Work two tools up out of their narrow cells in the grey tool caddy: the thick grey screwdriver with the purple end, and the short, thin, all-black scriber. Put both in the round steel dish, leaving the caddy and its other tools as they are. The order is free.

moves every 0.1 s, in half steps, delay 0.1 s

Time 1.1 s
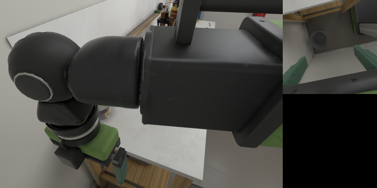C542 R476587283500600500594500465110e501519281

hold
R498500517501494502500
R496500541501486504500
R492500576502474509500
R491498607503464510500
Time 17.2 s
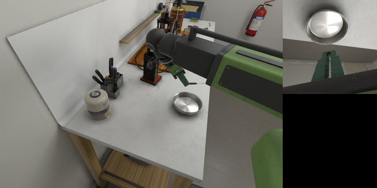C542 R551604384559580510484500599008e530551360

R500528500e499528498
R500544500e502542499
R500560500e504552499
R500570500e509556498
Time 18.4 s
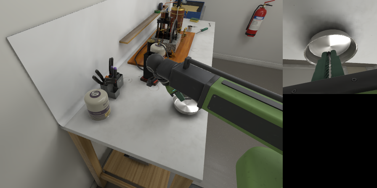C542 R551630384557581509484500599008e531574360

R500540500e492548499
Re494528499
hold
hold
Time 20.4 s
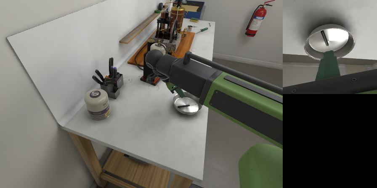C542 R551624384559580509484500599000e530570360

R451524528500504520500
R418538547500506533500
R398546557501506542500
R386546562502506546500
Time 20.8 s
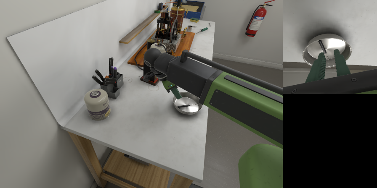C542 R545627388552585508486499599025e528570365

R382542562502508549500
R383534561500508550500
R385528560502508552500
R388520558502508552500
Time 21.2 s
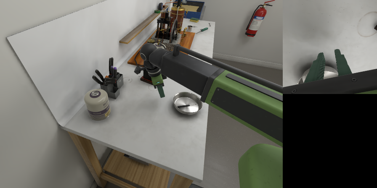C542 R525634398528596507491495599025e524570375

R391512555503508550500
R393504551503508550500
R398494547503506550500
R403486544502506552500
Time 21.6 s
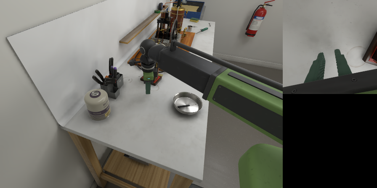C542 R507637408500600507497493600025e523570384

R408478545500508550500
R415470540500508550500
R418464537500508550500
R427456533503508550500
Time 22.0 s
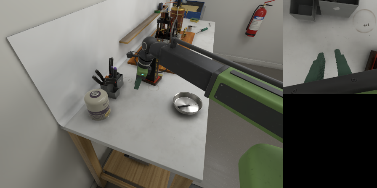C542 R490634415473596508504493600025e525570390

R433448531503508550500
R439440526503508550500
R446434521500508550500
R455428517500508550500
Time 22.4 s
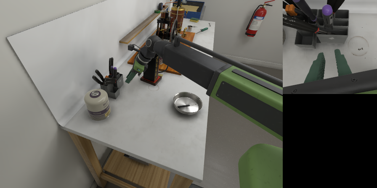C542 R478626420447584511510494599025e529570393

R462422513500508550500
R472414509503508550500
R479412506502508549500
R490418503503508543500
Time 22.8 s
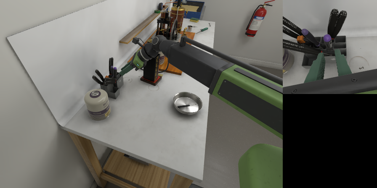C542 R471614422427566514516497599025e535570393

R496432501501506534500
R499454498500504523500
hold
hold
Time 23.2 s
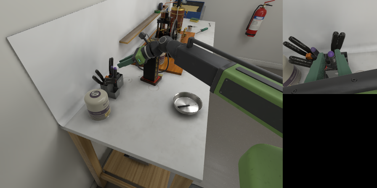C542 R470603423415550517520501598025e541570391

hold
hold
hold
R500504500
R500518500e500518500
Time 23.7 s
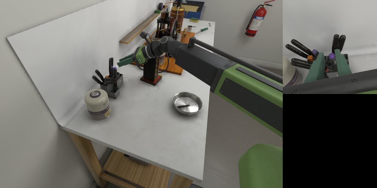C542 R470602423414548517520501598025e542570390

R500536500e500534500
R500552500e498548501
R500560500e498556501
R500554500e500556500
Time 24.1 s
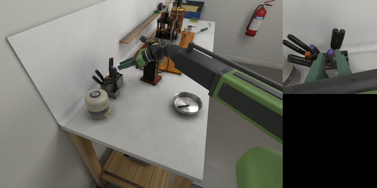C542 R470608423414548517520501598025e542574390

R500540500e501542502
hold
R501506502
hold
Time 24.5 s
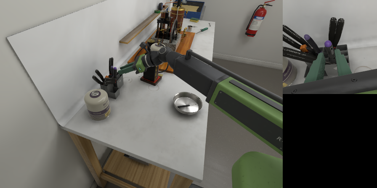C542 R470614423414548517520501598025e542582390

hold
hold
R482502503502498499500
R466502508502496499500
R459502509
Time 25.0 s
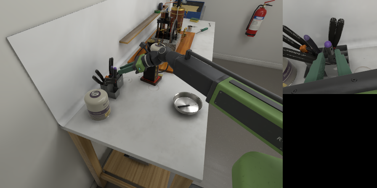C542 R469614423414548517520501598025e541582391

R463502508500496500500
R475502504500498500500
R485502504
hold
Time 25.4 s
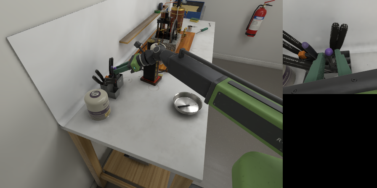C542 R463615424414549515518501598025e535582394

R497500502500500500500
R498500501500500500475
hold
hold
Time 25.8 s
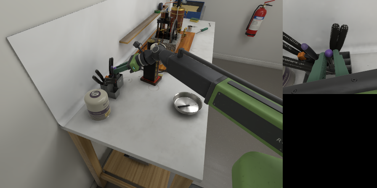C542 R462615424414549515518501598018e534582394

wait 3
R500496500
R500486500e502486499
R500470500e500472500
R500452500e502458499
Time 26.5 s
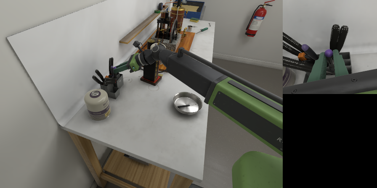C542 R462614424414549515518501598017e534582394

R500438500e504448499
R501428502e506444498
R503430500e506442498
R500432500e504444499
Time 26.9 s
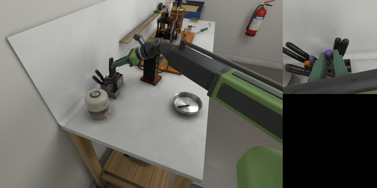C542 R462604424413548516518500598017e535573394

R500436500e502444499
R500438500e500444500
R500438500e502444499
R500438500e502444499
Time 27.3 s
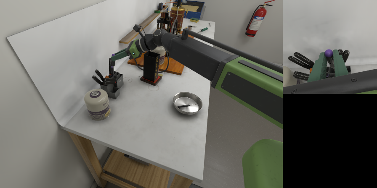C542 R462594424413547516518500598017e535563394

R500442500e500444500
R500456500e497448500
R500474500
hold
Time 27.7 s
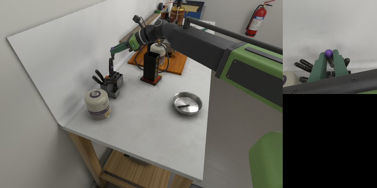C542 R462585424414548515518501598017e535553394

hold
hold
R510512490504496492500
R521530479507490482500
R535548466509484473500
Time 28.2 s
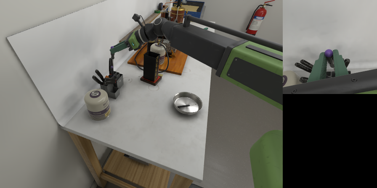C542 R462585424414549515518500598017e534552394

R546562458511482464500
R556568455513480460500
R563570454513478458500
R569570458512478456500
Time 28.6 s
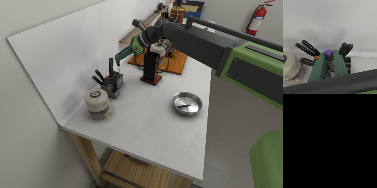C542 R469594418423563511507491599017e536552390

R575568460511480454500
R579564462511480454500
R585558463509482453500
R591554464508482454500
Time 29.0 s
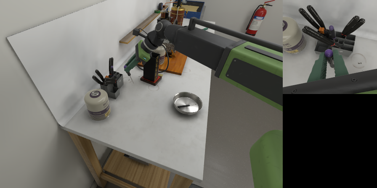C542 R481605411440579508492484598017e537552386

R595548466508482454500
R600544467508484454500
R603536467507484452500
R606530467507486452500
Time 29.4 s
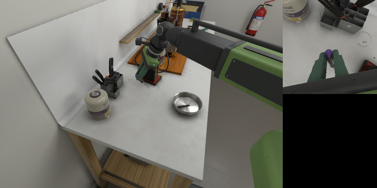C542 R497613405461592507477483596017e538552380

R609524468507486452500
R612518465507488452500
R615510463505488451500
R617502459505490451500
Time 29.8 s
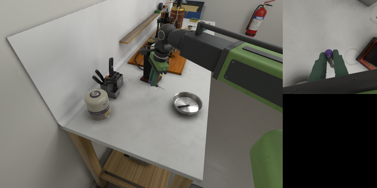C542 R515618399487599509465487593017e540552374

R616494454505490451500
R616486442507490452500
R610480429506488455500
R589480425506490465500
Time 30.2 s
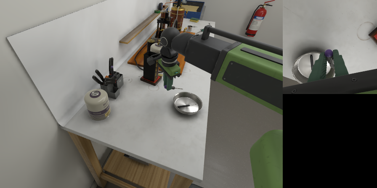C542 R535618391514598512457495590017e542552364

R560484430505492476500
R531492451500494487500
R513496475
hold
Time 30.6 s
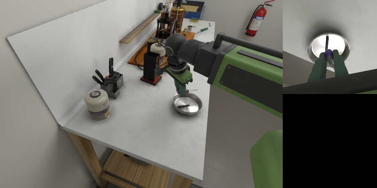C542 R547615380528594517452499588017e546552351

hold
hold
R500504500
R500516500e499518498
R500536500e500534500
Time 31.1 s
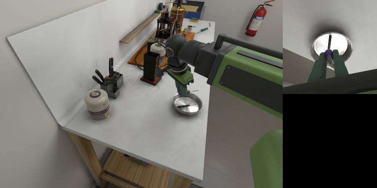C542 R548615379529594516451500587017e546552350

R500554500e503548500
R500566500e504556502
R500570500e507558502
R500566500502500499500e503558500
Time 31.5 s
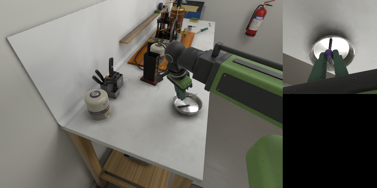C542 R547622379529594516451500587017e546559350

R500556500e496556498
R500538500e493542498
R500520500
hold
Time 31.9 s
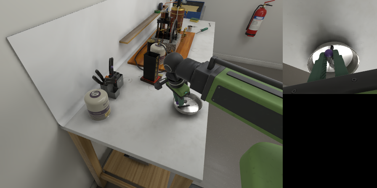C542 R547632379529594516451500587017e546568350

hold
hold
R502504503498500504500
R504506505495500506500
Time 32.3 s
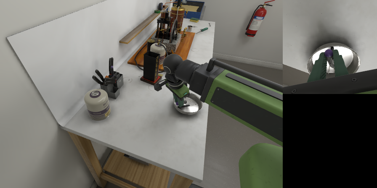C542 R547632379529594516451500587017e546569350

R505508504496500508500
R504506502496500505511
hold
hold
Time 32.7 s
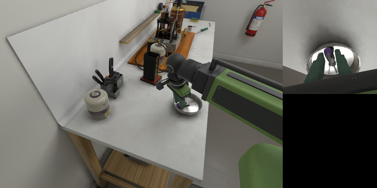C542 R548633379526596514451500587029e548569351

hold
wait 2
R500496500
R500484500e501484502
R500466500e501466502
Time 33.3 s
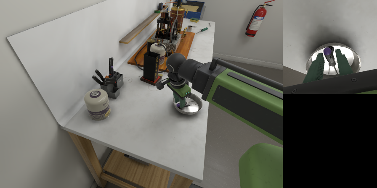C542 R548633379525596514451500587028e548569352

R500448500e497452500
R500434500e496444498
R500430500e495442496
R500430500e496442498
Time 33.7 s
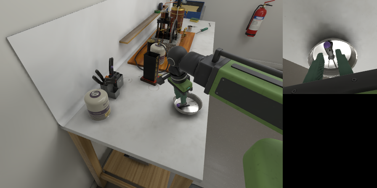C542 R548625379526595514451500587028e548562352

R501430502e497444500
R501434502e500444500
R501442502498500504500e505444504
R500458500e508456504
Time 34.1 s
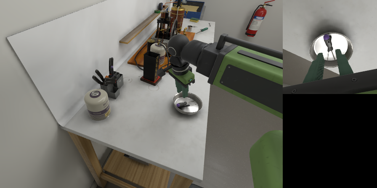C542 R548615379527595515451500587028e548552351

hold
hold
hold
hold
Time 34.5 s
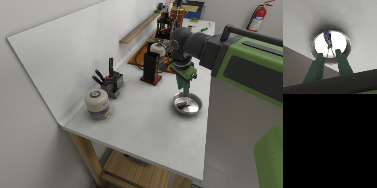C542 R548611379525596514451500587028e549547352

hold
hold
hold
hold
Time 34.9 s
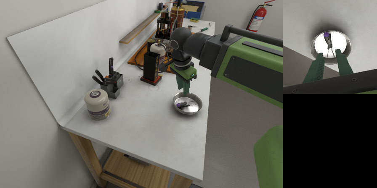C542 R548611379525596514451500587028e549547352

hold
hold
hold
hold
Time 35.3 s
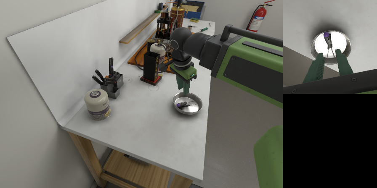C542 R548611379525596514451500587028e549547352

done
